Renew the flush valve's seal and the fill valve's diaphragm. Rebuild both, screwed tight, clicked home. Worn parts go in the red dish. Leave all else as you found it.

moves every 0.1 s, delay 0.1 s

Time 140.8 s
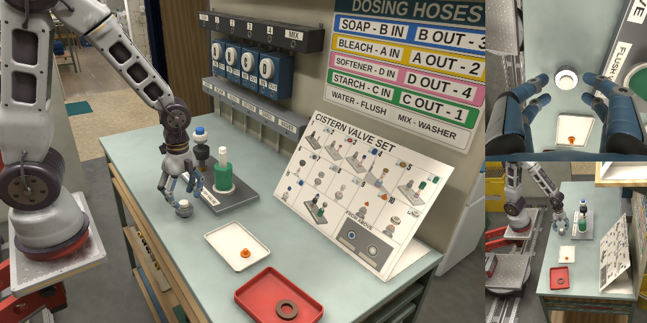C530 R456635445500600500572500570051t518466646i518534647m482534647r482466647e401498425

R500524500t500501500i500498500m500498500r500502500
R500523500t500505500i500494500m500495500r500505500
R500515500m500495500
R500508500t500505500i500494500m500494500r500505500
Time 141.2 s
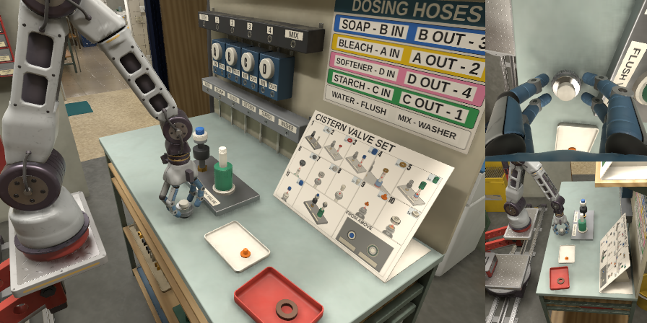C530 R456643445500600500572500570049t518467646i518532647m482532647r482467647e409501428

Rt500505500i500494500m500494500r500505500
Rt500505500i500494500m500494500r500505500
Rt501500500i500499500m500494500r500505500
Rt500503500i500495499m500495499r500505499
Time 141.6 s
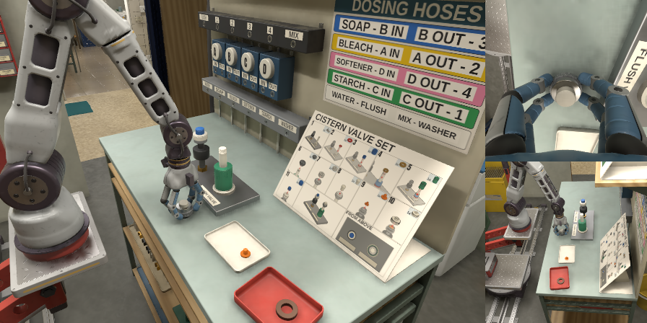C530 R456645445500600500572500570038t518473647i518527647m482527647r482472647e410502428

Rt500510497i500485495m500486495r500514496
Rt499514496i500480493m500482493r500519494
hold
hold
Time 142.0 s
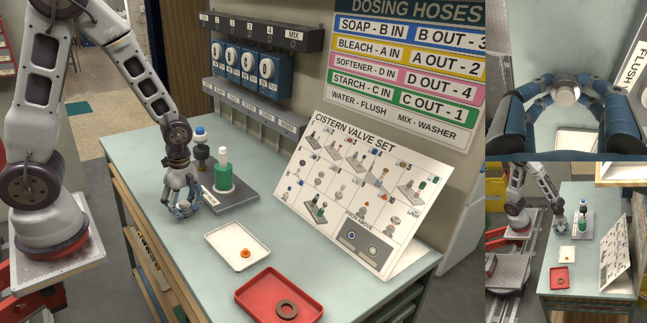C530 R456645445500600500572500570035t519474647i518524646m482524646r482474647e410502428

R500494500i500483495m500484495
R500488500500498500500
R501478500500486500500
R502470501500471500500
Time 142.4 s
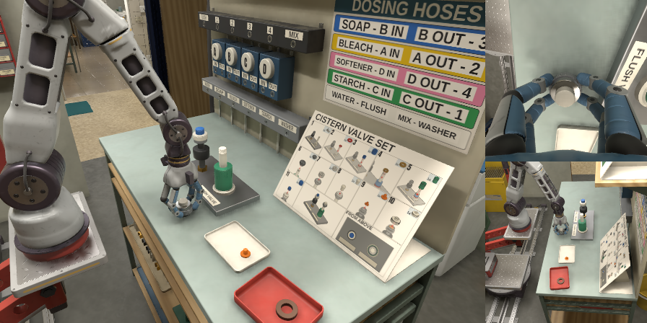C530 R456643445500600500571500570034t519474647i518524646m482524646r482474647e408501428

R503459502500457500500
R506454505500449500500t500515495i500481494m500481494r500520493
R509451508500445501500t500516494i500478492m500479493r500522492
R513453512500443501500t500518494i500476491m500477492r500524491
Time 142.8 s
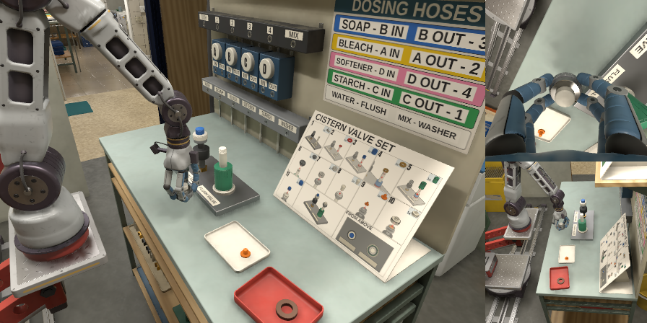C530 R458628446500600500526500597034t519474646i518524646m482524646r482474646e396497423

R517455516500443500500m500476491
R521458520500443500500
R525463523500443500500
R529469527500443501500
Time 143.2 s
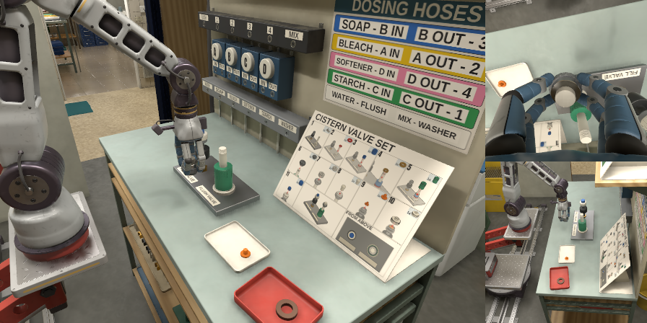C530 R464610452500600500450500586033t519475646i518524646m482524646r482475646e390496422

R532477530500444500500
R534484532500445500500
R531493529500451500500
R527500525500459500500
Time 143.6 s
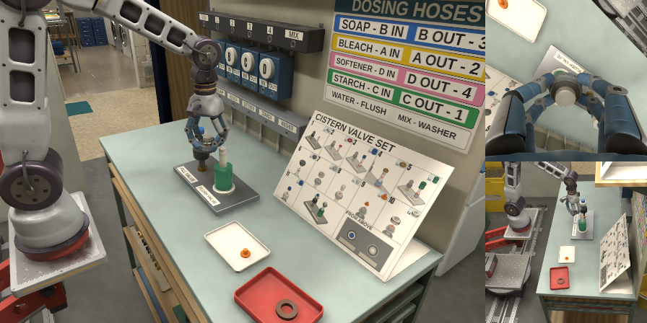C530 R476599463500600500403500526033t519475646i518524646m482524646r482475646e398498427

R517505516500471500500
R510506509500482500500
R504504503500491499500
R501502501501497499500t499512497i501483495m501484495r501516495
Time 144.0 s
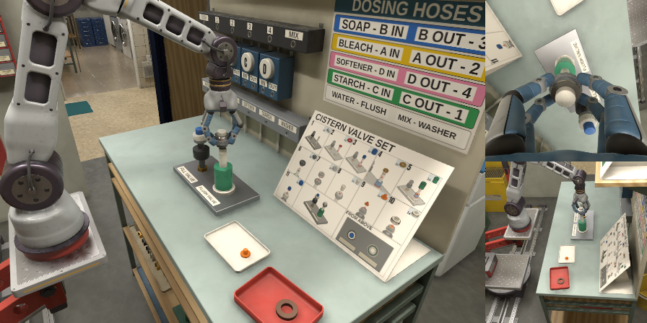C530 R484600471499600499402499482033t519475646i518524646m482524646r482475646e406501432

R499500500i501483495m501484495r501516495
Ri501483495m501484495r501516495
Rt499512496i501483495m501484495r501516495
hold
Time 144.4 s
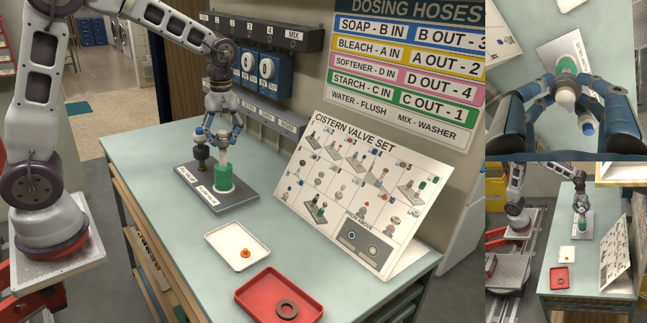C530 R484601471500600500402500479034t519474646i518524646m482524646r482475646e406501432

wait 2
R499502500
R499504500
R499505500
R500505500
